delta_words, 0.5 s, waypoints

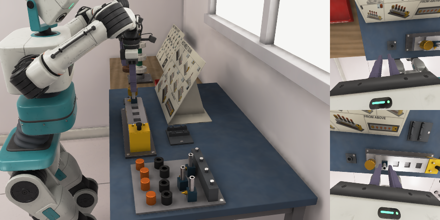R -133 481 1242, 0 100 0, 9 0 -100, 24. L -197 448 1489, 0 100 0, 24 0 -97, 21. Base. Camera 627, 0 43 90, 100 1 0

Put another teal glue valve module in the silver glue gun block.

R right 47 up 19 near 87 ccw 1 open 4 L right 0 B500500500
